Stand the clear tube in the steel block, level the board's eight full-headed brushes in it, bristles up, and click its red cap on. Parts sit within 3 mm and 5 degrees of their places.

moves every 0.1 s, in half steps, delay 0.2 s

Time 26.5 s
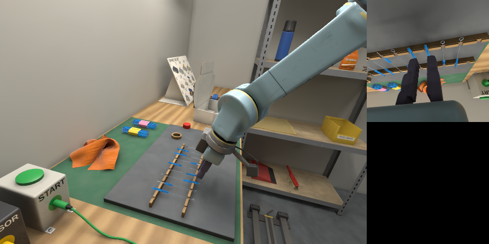C523 R519581352468594509474500403014e586475318

hold
R500514500
R502530502
R502530502
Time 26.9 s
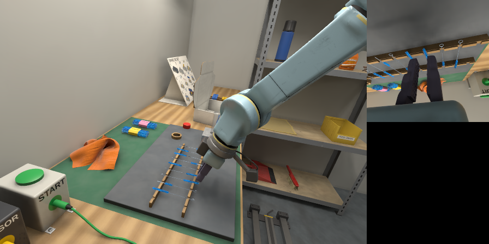C523 R519582352467594509474500403014e585475319

R500520500500500500496
R500514502
R501508504
hold
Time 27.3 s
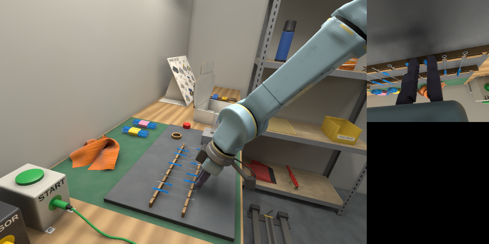C523 R519587352467594509474500403010e582476322

hold
R500500500500500500490
hold
hold
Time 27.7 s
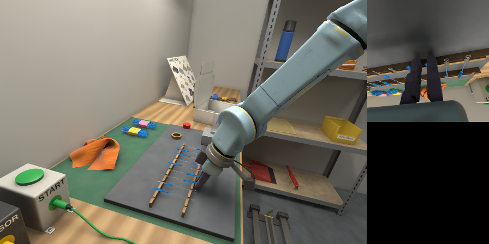C523 R519588352467594509474500403008e582477322

hold
R500496502500498498500
R499478504501498494500
R501458506502496488500
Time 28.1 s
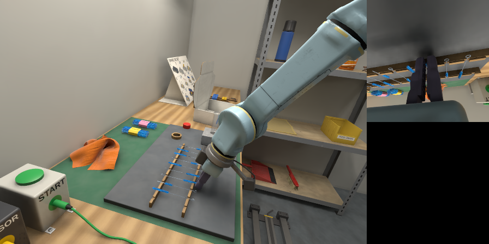C523 R519588352467594509474500403004e582477322

R506444513504490478500
R508438524503488470500
R507438534504488466500
R510438540506488466500
